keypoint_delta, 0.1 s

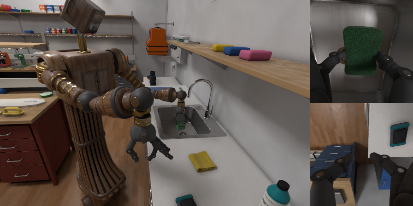R -34 438 440, 1 100 -10, 99 0 15, 31, tips 0 -25 145, 23 101 131, 0 23 147, -23 101 131. L 222 682 1070, 1 99 -17, -99 0 -11, 46, tips 0 33 145, 23 -95 135, 0 -30 147, -23 -95 135. Camera 1609, 1 43 90, 100 -2 0

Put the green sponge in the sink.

R500500500t500500500i500502499m500500500r500502498 L503552499515501508485500504t500496499i500496497m500507499r500496497
